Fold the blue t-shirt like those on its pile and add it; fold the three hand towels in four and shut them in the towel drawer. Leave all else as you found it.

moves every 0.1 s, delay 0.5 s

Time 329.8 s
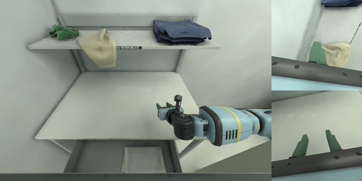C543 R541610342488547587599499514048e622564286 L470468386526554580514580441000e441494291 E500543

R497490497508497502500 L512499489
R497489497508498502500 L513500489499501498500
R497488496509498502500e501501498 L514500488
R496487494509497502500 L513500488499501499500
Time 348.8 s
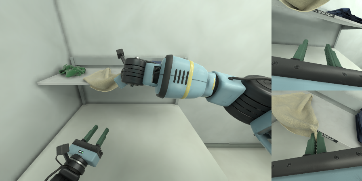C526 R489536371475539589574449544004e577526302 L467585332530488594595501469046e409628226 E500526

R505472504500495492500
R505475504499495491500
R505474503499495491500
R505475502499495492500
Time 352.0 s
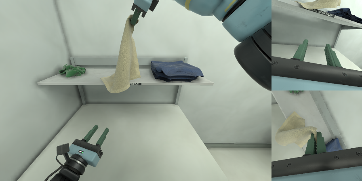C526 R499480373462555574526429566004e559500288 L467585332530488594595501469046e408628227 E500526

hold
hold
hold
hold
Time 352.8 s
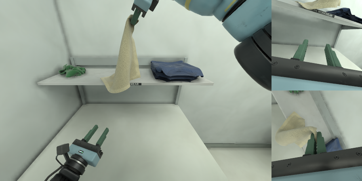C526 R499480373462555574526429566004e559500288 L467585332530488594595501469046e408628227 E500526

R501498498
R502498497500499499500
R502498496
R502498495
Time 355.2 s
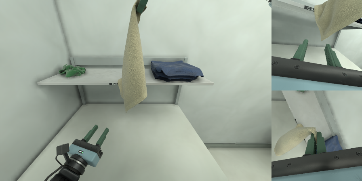C526 R506473357461557572519428567004e573495284 L467585332530488594595501469046e408628227 E500526

R502497494
R501498495
R501498496
R501499496
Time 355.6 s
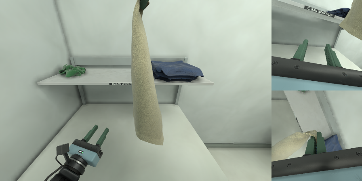C526 R507472353461558572518428567004e575495283 L467585332530488594595501469046e408628227 E500526

R501499497
hold
hold
hold
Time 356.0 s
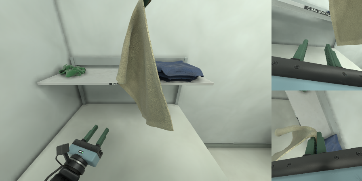C526 R508471351461558572517428567004e576494283 L467585332530488594595501469046e408628227 E500526

hold
hold
hold
hold
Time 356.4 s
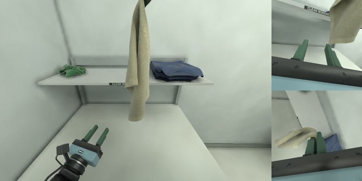C526 R509470350461558572517428567004e577494283 L467585332530488594595501469046e408628227 E500526

hold
hold
hold
hold
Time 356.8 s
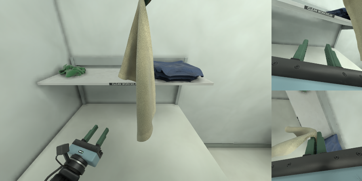C526 R508470350461558572517428567004e577494283 L467585332530488594595501469046e408628227 E500526

hold
hold
hold
hold
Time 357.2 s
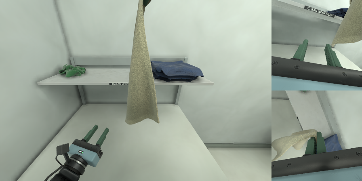C526 R508470350461558572517428567004e577494283 L467585332530488594595501469046e408628227 E500526

hold
hold
hold
hold
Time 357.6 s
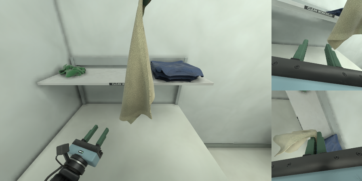C526 R508471350461558572517428567004e577494283 L467585332530488594595501469046e408628227 E500526

hold
hold
hold
hold
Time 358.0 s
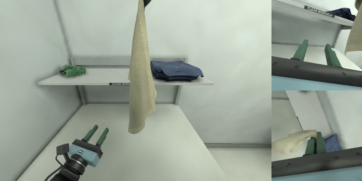C526 R508471350461558572517428567004e577494283 L467585332530488594595501469046e408628227 E500526

hold
hold
hold
hold
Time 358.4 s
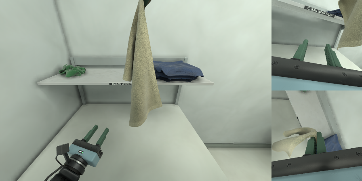C526 R508471350461558572517428567004e577494283 L467585332530488594595501469046e408628227 E500526

hold
hold
hold
hold
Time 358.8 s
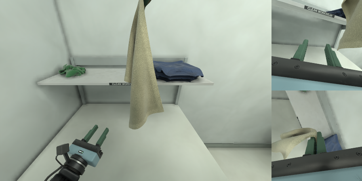C526 R508471350461558572517428567004e577494283 L467585332530488594595501469046e408628227 E500526

hold
hold
hold
hold
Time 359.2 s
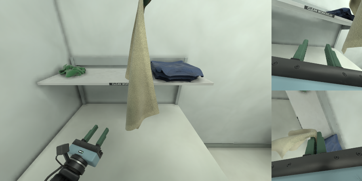C526 R508471350461558572517428567004e577494283 L467585332530488594595501469046e408628227 E500526

hold
hold
hold
hold
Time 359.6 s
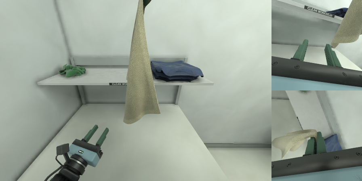C526 R508471350461558572517428567004e577494283 L467585332530488594595501469046e408628227 E500526

hold
hold
hold
hold
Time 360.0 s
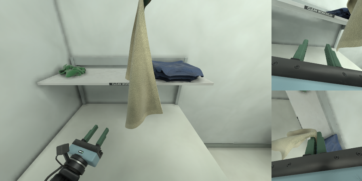C526 R508471350461558572517428567004e577494283 L467585332530488594595501469046e408628227 E500526

hold
hold
hold
hold
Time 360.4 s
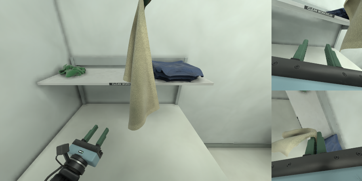C526 R508471350461558572517428567004e577494283 L467585332530488594595501469046e408628227 E500526

hold
hold
hold
hold
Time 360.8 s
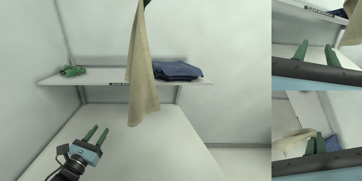C526 R508471350461558572517428567004e577494283 L467585332530488594595501469046e408628227 E500526

hold
hold
hold
hold
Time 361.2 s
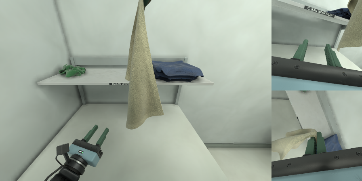C526 R508471350461558572517428567004e577494283 L467585332530488594595501469046e408628227 E500526

hold
hold
hold
hold
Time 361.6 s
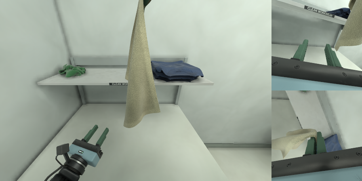C526 R508471350461558572517428567004e577494283 L467585332530488594595501469046e408628227 E500526

hold
hold
hold
hold
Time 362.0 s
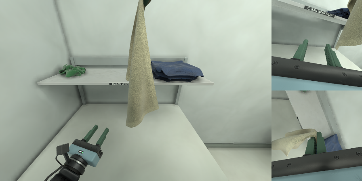C526 R508471350461558572517428567004e577494283 L467585332530488594595501469046e408628227 E500526

hold
hold
hold
hold
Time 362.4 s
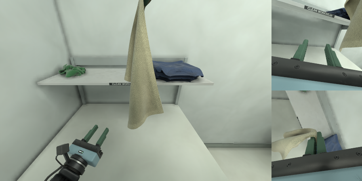C526 R508471350461558572517428567004e577494283 L467585332530488594595501469046e408628227 E500526

hold
hold
hold
hold
